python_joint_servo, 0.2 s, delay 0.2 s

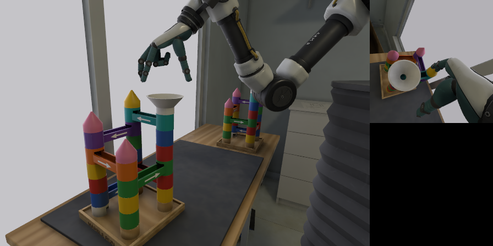R joints 31 11 113 8 -108 7, 512 -287 373, -1 -1 -100, 100 -9 0, 96, tips 15 -12 123, 24 106 124, 6 106 125, -10 41 66, -22 39 60. Torso joints 457. Base. Camera 629 280 410, -28 -92 -27, -96 28 2
arm.servo_j([0.547, 0.195, 1.976, 0.139, -1.879, 0.129])
arm.gripper.move(0.096)
arm.move_thumb(0.015, -0.012, 0.123)
arm.move_index(0.024, 0.106, 0.124)
arm.move_middle(0.006, 0.106, 0.125)
arm.move_ring(-0.010, 0.041, 0.066)
arm.move_little(-0.022, 0.039, 0.060)
torso.move(0.457)
base.move(0.000, 0.000, 0.000)

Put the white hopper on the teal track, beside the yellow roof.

arm.servo_j([0.496, 0.409, 2.021, 0.360, -1.843, 0.236])
arm.gripper.move(0.095)
arm.move_thumb(0.015, -0.013, 0.123)
arm.move_index(0.024, 0.107, 0.124)
arm.move_ring(-0.010, 0.040, 0.065)
arm.move_little(-0.021, 0.039, 0.060)
